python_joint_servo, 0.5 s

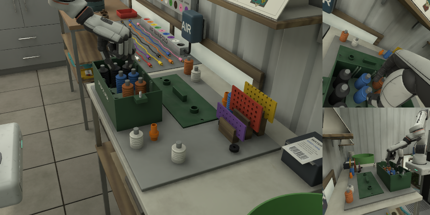R joints -42 5 116 -68 60 80, 546 257 154, 10 -4 -99, 92 -38 11, 21, tips 22 37 176, 22 94 178, 10 63 93, -14 58 84, -31 57 76. Torso joints 458. Base. Camera 321 -763 612, 30 80 -52, 94 -35 0
arm.servo_j([-0.735, 0.091, 2.019, -1.195, 1.043, 1.400])
arm.gripper.move(0.021)
arm.move_thumb(0.022, 0.037, 0.176)
arm.move_index(0.022, 0.094, 0.178)
arm.move_middle(0.010, 0.063, 0.093)
arm.move_ring(-0.014, 0.058, 0.084)
arm.move_little(-0.031, 0.057, 0.076)
torso.move(0.458)
base.move(0.000, 0.000, 0.000)

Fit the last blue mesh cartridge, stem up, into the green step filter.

arm.servo_j([-0.561, 0.112, 1.920, -1.080, 0.904, 1.075])
arm.gripper.move(0.024)
arm.move_thumb(0.021, 0.035, 0.176)
arm.move_index(0.022, 0.098, 0.178)
arm.move_middle(0.009, 0.062, 0.102)
arm.move_ring(-0.014, 0.057, 0.091)
arm.move_little(-0.031, 0.056, 0.081)
